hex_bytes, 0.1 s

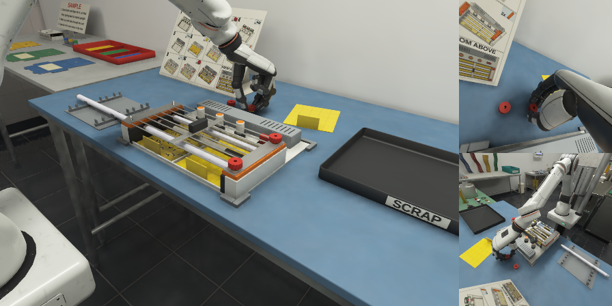R 70 352 899, 0 100 -1, 92 1 38, 17, tips 22 48 176, 33 87 177, 8 87 177, -14 61 79, -31 60 72. Base. Camera 380, 1 50 86, 100 -1 0

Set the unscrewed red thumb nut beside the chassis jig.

8008008187FE7FE81CFAB800800800800800800800800800800800800800800800800800800
